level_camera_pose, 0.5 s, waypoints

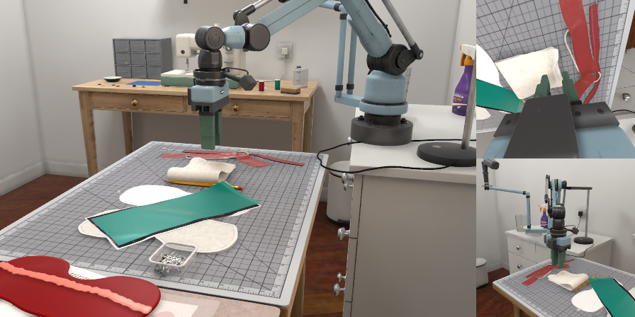R -57 260 940, 0 100 0, 30 0 95, 28. Camera 1139, 0 30 95, 100 0 0
R486565485500600500530500595028

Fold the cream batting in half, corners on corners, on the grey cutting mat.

R487546489
